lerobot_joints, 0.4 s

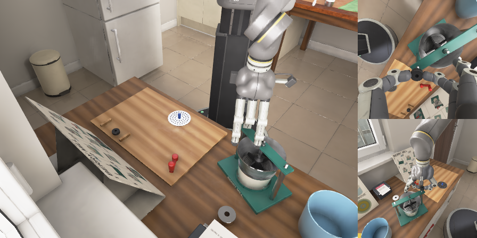R joints -16 45 -14 104 9 38 -21, 598 48 946, 0 0 -100, 100 4 0, 24, tips 0 -26 157, 30 95 176, 0 22 160, -30 95 176. Torso joints 903. Base. Camera 1193 -23 1461, -72 -16 -68, -22 98 -1
{"j1.pos": -16.4, "j2.pos": 45.5, "j3.pos": -14.1, "j4.pos": 103.9, "j5.pos": 8.8, "j6.pos": 37.8, "j7.pos": -21.1, "grip.pos": 16, "thumb_x.pos": 0.0, "thumb_y.pos": -25.9, "thumb_z.pos": 157.4, "index_x.pos": 30.3, "index_y.pos": 95.0, "index_z.pos": 175.9, "middle_x.pos": 0.0, "middle_y.pos": 21.6, "middle_z.pos": 159.8, "ring_x.pos": -30.3, "ring_y.pos": 95.4, "ring_z.pos": 175.6, "t1.pos": 902.7, "forward.pos": 0.0, "left.pos": 0.0, "turn_left.pos": 0.0}

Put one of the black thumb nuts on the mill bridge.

{"j1.pos": -16.1, "j2.pos": 46.3, "j3.pos": -13.8, "j4.pos": 103.5, "j5.pos": 9.1, "j6.pos": 37.4, "j7.pos": -21.1, "grip.pos": 6, "thumb_x.pos": 0.0, "thumb_y.pos": -19.0, "thumb_z.pos": 154.5, "index_x.pos": 30.3, "index_y.pos": 94.8, "index_z.pos": 176.0, "middle_x.pos": 0.0, "middle_y.pos": 10.7, "middle_z.pos": 154.5, "ring_x.pos": -30.3, "ring_y.pos": 95.4, "ring_z.pos": 175.5, "t1.pos": 902.7, "forward.pos": -0.1, "left.pos": 0.0, "turn_left.pos": 0.0}
